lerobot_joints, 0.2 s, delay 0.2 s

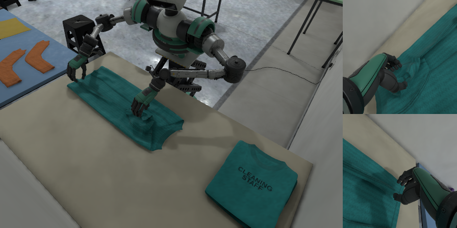R joints 62 60 -48 112 -141 66 -133, 611 -247 49, 20 -1 -98, 98 0 20, 32, tips 15 23 125, 21 70 125, 4 70 125, -13 70 122, -27 73 110. L joints 98 68 -87 120 52 -54 51, 566 194 60, 15 -4 -99, -96 22 -16, 48, tips 15 -16 124, 21 -79 125, 4 -79 125, -13 -79 122, -27 -80 109. Torso joints 155. Base. Camera 1059 727 852, -54 -38 -75, -61 79 5
{"right_j1.pos": 62.0, "right_j2.pos": 59.9, "right_j3.pos": -47.9, "right_j4.pos": 112.4, "right_j5.pos": -141.1, "right_j6.pos": 66.2, "right_j7.pos": -132.7, "right_grip.pos": 33, "right_thumb_x.pos": 15.1, "right_thumb_y.pos": 23.4, "right_thumb_z.pos": 124.6, "right_index_x.pos": 21.2, "right_index_y.pos": 70.0, "right_index_z.pos": 125.1, "right_middle_x.pos": 4.0, "right_middle_y.pos": 70.1, "right_middle_z.pos": 125.4, "right_ring_x.pos": -12.5, "right_ring_y.pos": 70.2, "right_ring_z.pos": 121.9, "right_little_x.pos": -27.2, "right_little_y.pos": 73.1, "right_little_z.pos": 109.5, "left_j1.pos": 97.6, "left_j2.pos": 68.0, "left_j3.pos": -87.4, "left_j4.pos": 120.3, "left_j5.pos": 52.3, "left_j6.pos": -54.5, "left_j7.pos": 50.8, "left_grip.pos": 50, "left_thumb_x.pos": 15.0, "left_thumb_y.pos": -15.7, "left_thumb_z.pos": 124.1, "left_index_x.pos": 20.8, "left_index_y.pos": -78.6, "left_index_z.pos": 125.3, "left_middle_x.pos": 3.6, "left_middle_y.pos": -78.7, "left_middle_z.pos": 125.2, "left_ring_x.pos": -12.7, "left_ring_y.pos": -79.0, "left_ring_z.pos": 121.8, "left_little_x.pos": -27.3, "left_little_y.pos": -80.2, "left_little_z.pos": 109.1, "t1.pos": 154.8, "forward.pos": 0.0, "left.pos": 0.0, "turn_left.pos": 0.0}

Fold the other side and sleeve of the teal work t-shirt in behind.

{"right_j1.pos": 64.9, "right_j2.pos": 56.4, "right_j3.pos": -48.5, "right_j4.pos": 109.0, "right_j5.pos": -139.2, "right_j6.pos": 69.5, "right_j7.pos": -135.1, "right_grip.pos": 16, "right_thumb_x.pos": 15.2, "right_thumb_y.pos": 32.6, "right_thumb_z.pos": 124.6, "right_index_x.pos": 21.2, "right_index_y.pos": 60.5, "right_index_z.pos": 125.2, "right_middle_x.pos": 4.0, "right_middle_y.pos": 61.3, "right_middle_z.pos": 125.5, "right_ring_x.pos": -12.5, "right_ring_y.pos": 61.7, "right_ring_z.pos": 122.0, "right_little_x.pos": -27.4, "right_little_y.pos": 63.9, "right_little_z.pos": 109.6, "left_j1.pos": 99.2, "left_j2.pos": 65.9, "left_j3.pos": -86.6, "left_j4.pos": 112.3, "left_j5.pos": 68.6, "left_j6.pos": -50.5, "left_j7.pos": 29.1, "left_grip.pos": 60, "left_thumb_x.pos": 15.0, "left_thumb_y.pos": -10.6, "left_thumb_z.pos": 124.0, "left_index_x.pos": 20.8, "left_index_y.pos": -82.5, "left_index_z.pos": 125.2, "left_middle_x.pos": 3.7, "left_middle_y.pos": -83.4, "left_middle_z.pos": 125.0, "left_ring_x.pos": -12.7, "left_ring_y.pos": -83.0, "left_ring_z.pos": 121.8, "left_little_x.pos": -27.7, "left_little_y.pos": -84.9, "left_little_z.pos": 109.0, "t1.pos": 154.8, "forward.pos": 0.1, "left.pos": 0.0, "turn_left.pos": 0.0}
